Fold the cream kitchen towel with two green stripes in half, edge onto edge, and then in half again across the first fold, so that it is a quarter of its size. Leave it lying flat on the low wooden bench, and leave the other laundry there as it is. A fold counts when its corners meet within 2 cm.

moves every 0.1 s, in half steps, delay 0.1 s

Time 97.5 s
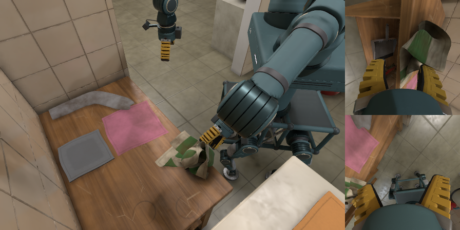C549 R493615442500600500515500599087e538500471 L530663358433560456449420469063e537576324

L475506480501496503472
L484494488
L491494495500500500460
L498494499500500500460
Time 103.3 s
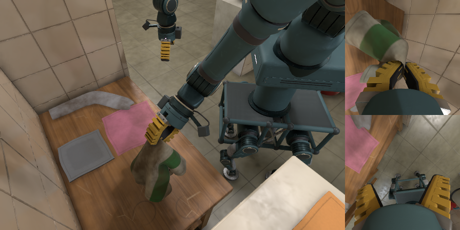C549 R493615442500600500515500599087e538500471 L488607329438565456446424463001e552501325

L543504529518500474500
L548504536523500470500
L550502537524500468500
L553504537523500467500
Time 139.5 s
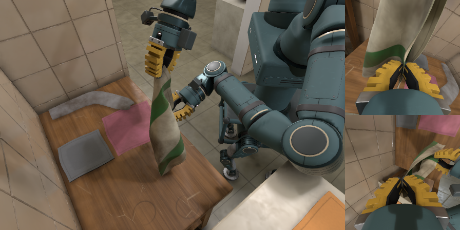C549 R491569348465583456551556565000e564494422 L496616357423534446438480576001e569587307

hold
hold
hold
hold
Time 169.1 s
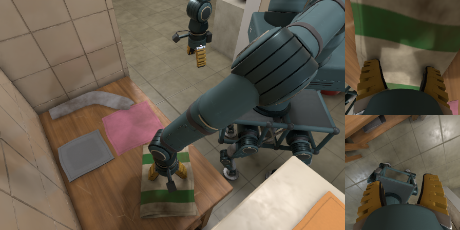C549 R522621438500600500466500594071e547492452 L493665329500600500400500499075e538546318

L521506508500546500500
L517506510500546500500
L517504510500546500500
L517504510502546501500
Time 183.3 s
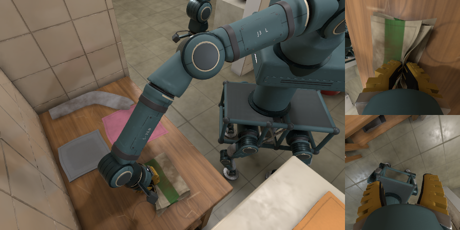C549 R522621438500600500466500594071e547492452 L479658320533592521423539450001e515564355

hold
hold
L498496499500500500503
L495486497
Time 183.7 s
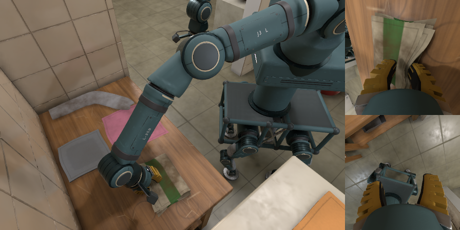C549 R522621438500600500466500594071e547492452 L479658320533592521423539450032e515564355

L490472494498500503505
L486462492499500506500
L487454499498500511512
L489448519500498519500
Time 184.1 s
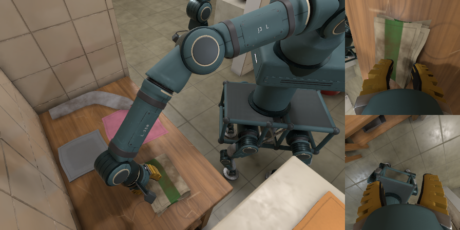C549 R522621438500600500466500594071e547492452 L477652319530593520422536449046e513557356

L489444540501494529514
L493444557501492536500
L496446563502492539514e507380530
L497448566505492538500
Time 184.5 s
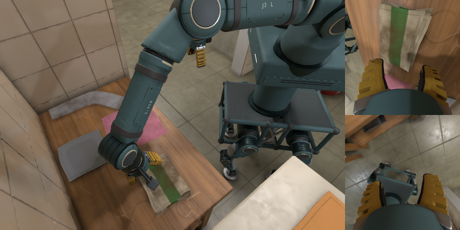C549 R522621438500600500466500594071e547492452 L475641328508597522418519446073e513533363

L499454560504494535506
L500464547502494527500
L501478529501496517500
L500490516
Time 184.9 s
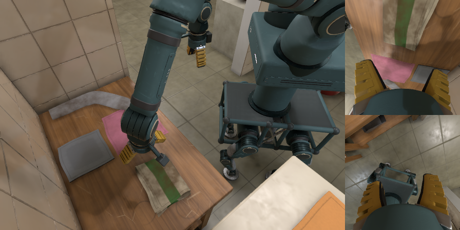C549 R522621438500600500466500594071e547492452 L475633339485596524418502443087e518517362

hold
L500500500
hold
L499504497498500499474
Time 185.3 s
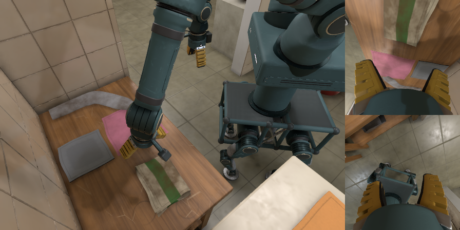C549 R522621438500600500466500594071e547492452 L475632340483596524418500443087e518516362

L495518492493500496500
L491532488489500491460
L487544483484500488460
L485550479479500485460
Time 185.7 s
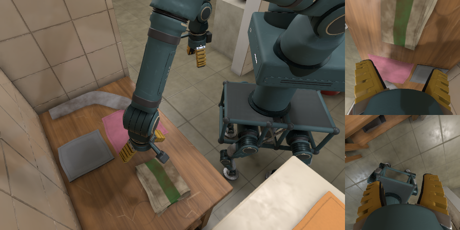C549 R522621438500600500466500594071e547492452 L473637338489598517418501443077e515523366

L485554479477500484460
L485552482480500488460
L491550485483500490500
L493546489488500493500
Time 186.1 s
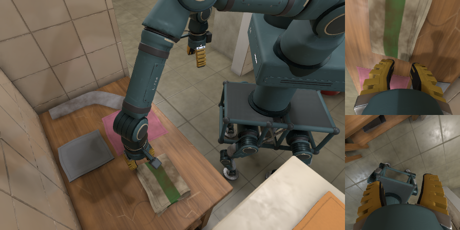C549 R522621438500600500466500594071e547492452 L470648334498600503418500443016e510537373

L496542495
L498538496
L500536500
L498532503498500499500
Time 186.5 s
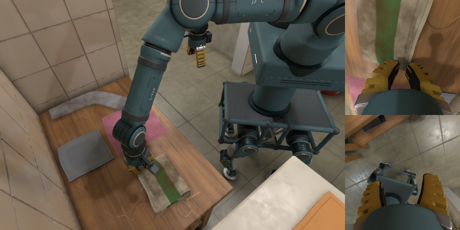C549 R522621438500600500466500594071e547492452 L469656333500600501418500443016e509544373

L497526505
L494522506
L495520504
L497518505
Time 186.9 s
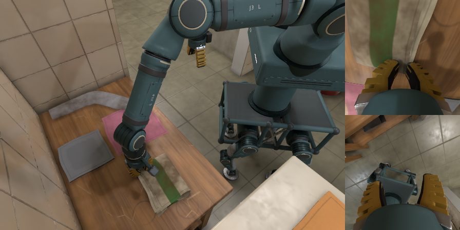C549 R522621438500600500466500594071e547492452 L469662334501600500418501443016e509550374

L498510503499500502496
hold
L499502502502500501500
L500502500502500501493
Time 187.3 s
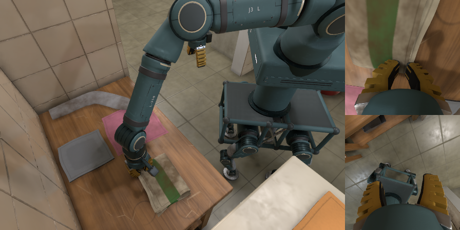C549 R522621438500600500466500594071e547492452 L468663334500600499418500443014e509551374

L500502500500500500497
L499502502500500500507
hold
hold
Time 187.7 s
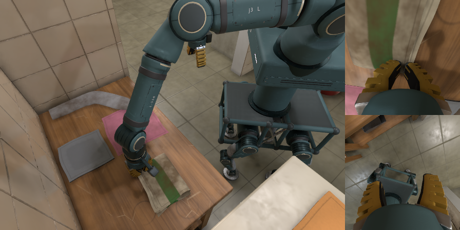C549 R522621438500600500466500594071e547492452 L468663335500600500418500443014e509551374

L500502500500500500496
hold
hold
hold
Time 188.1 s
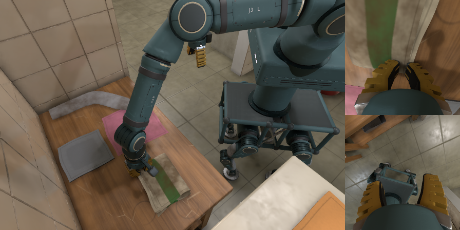C549 R522621438500600500466500594071e547492452 L468663334500600500418500443014e509551374

hold
L502490501
L500476500500500500496
L500464500500500500490
L500456500500500500512e500464512
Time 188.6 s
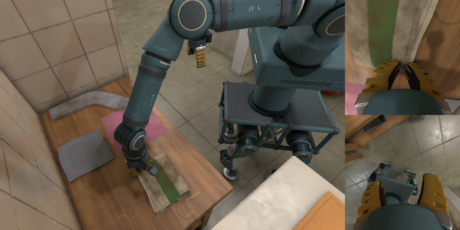C549 R522621438500600500466500594071e547492452 L468661335500600500418500443012e509549374

L503448502505500503500e502454508
L507444507509500505540e507440493
L514438511515500509540e515422472
L517434518521500515540e523412458
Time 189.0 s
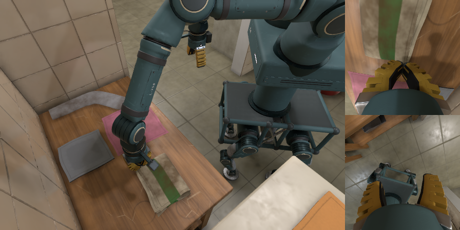C549 R522621438500600500466500594071e547492452 L469651335498600503418500443001e510539375

L520430517525500517540
L520436517524500515540
L515448514519500511540
L513464510514500508540
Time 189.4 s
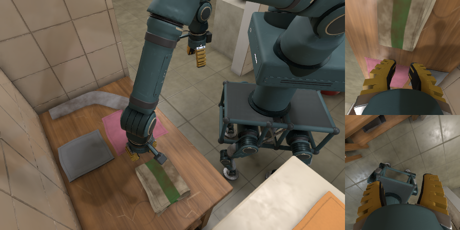C549 R522621438500600500466500594071e547492452 L473635339486597520418500443042e517519364

L506482506507500504540
L502494501503500502540
hold
hold
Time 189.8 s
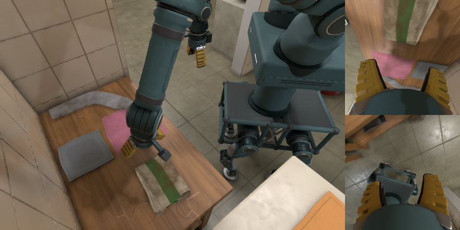C549 R522621438500600500466500594071e547492452 L474632340483596524418500443087e518516362

hold
hold
L512508491497500498474
L525516482493500496460
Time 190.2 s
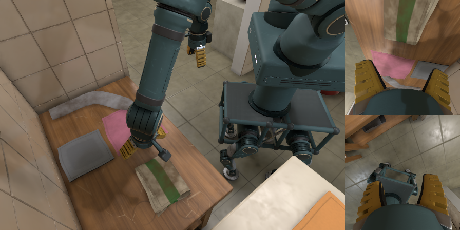C549 R522621438500600500466500594071e547492452 L475632339483596524418500443087e518516362

L544524470489500491460
L556532462486500489460
L565538455484500488460
L568538455484500488460
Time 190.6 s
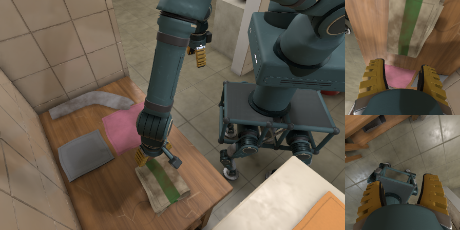C549 R522621438500600500466500594071e547492452 L486639332490598515418500443049e518519360

L567536456484500488465
L564536457483500490500
L560540459485500491500
L549542466489500491500
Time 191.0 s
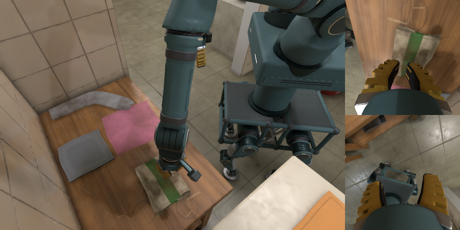C549 R522621438500600500466500594071e547492452 L497645324497600505418500443016e517522358

L532544478493500493500
L514542488e493536493
L506538494e494536491
L502536497
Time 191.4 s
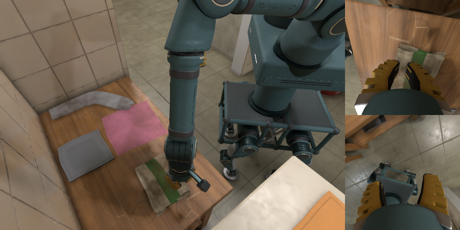C549 R522621438500600500466500594071e547492452 L503655320500600500418500443016e516530355

L501532498
L500528500
L499522502
L500522500
